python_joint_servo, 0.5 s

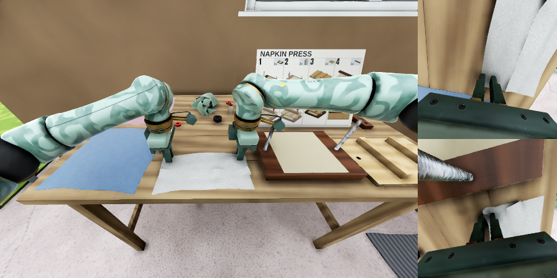R joints 123 30 -104 98 -109 98 -52, 556 -123 14, -1 0 -100, -100 3 1, 12. L joints 101 27 -75 97 130 -128 22, 557 111 14, -1 0 -100, -100 3 1, 12. Torso joints 143. Base. Head -3 41. Camera 246 -4 360, 75 -4 -66, -5 -100 0
right.servo_j([2.147, 0.517, -1.816, 1.712, -1.897, 1.715, -0.908])
right.gripper.move(0.012)
left.servo_j([1.763, 0.479, -1.306, 1.688, 2.274, -2.238, 0.387])
left.gripper.move(0.012)
torso.move(0.143)
base.move(0.000, 0.000, 0.000)
head.move(-0.050, 0.721)

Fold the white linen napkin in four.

right.servo_j([2.140, 0.518, -1.818, 1.712, -1.901, 1.709, -0.905])
right.gripper.move(0.001)
left.servo_j([1.756, 0.479, -1.304, 1.688, 2.263, -2.235, 0.382])
left.gripper.move(0.001)
